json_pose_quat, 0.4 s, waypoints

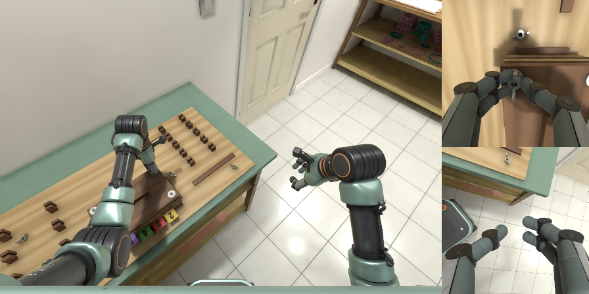R 439 -227 1065, 39 16 -91, 81 -53 26, 19, tips 0 -19 146, 12 18 147, -12 17 147. L 526 251 943, 0 1 -100, -79 -61 0, 8, tips 0 15 146, 12 -10 146, -12 -11 146. Base. Head 0 54. Camera 126 0 1641, 58 0 -81, 0 -100 0
{"right": {"position": [0.439, -0.227, 1.065], "rotation": [0.028, 0.848, 0.484, 0.216], "gripper": 0.019, "thumb": [0.000, -0.019, 0.146], "index": [0.012, 0.018, 0.147], "middle": [-0.012, 0.017, 0.147]}, "left": {"position": [0.526, 0.251, 0.943], "rotation": [0.003, -0.898, 0.441, 0.002], "gripper": 0.008, "thumb": [0.000, 0.015, 0.146], "index": [0.012, -0.010, 0.146], "middle": [-0.012, -0.011, 0.146]}, "base": [0.000, 0.000, 0.000], "head": [0.000, 0.949]}

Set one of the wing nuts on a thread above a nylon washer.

{"right": {"position": [0.440, -0.227, 1.065]}, "left": {"position": [0.526, 0.250, 0.942], "rotation": [0.002, -0.898, 0.441, 0.003], "gripper": 0.026, "thumb": [0.000, 0.024, 0.145], "index": [0.012, -0.023, 0.147], "middle": [-0.012, -0.023, 0.147]}}
